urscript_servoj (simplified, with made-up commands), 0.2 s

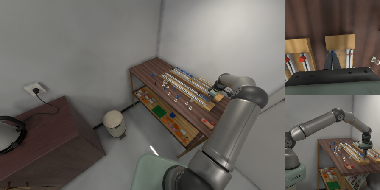R joints 28 61 17 61 -17 60 -65, 675 -228 871, 0 0 -100, -81 59 0, 4. Torso joints 536. Base. Camera 8 171 1544, 63 18 -75, 27 -96 0
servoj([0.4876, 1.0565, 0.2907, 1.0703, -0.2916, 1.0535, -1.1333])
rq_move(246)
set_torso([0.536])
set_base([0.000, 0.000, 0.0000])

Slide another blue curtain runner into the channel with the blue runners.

servoj([0.4788, 1.0617, 0.2904, 1.0594, -0.2915, 1.0589, -1.1274])
rq_move(204)
set_base([0.000, 0.000, -0.0001])
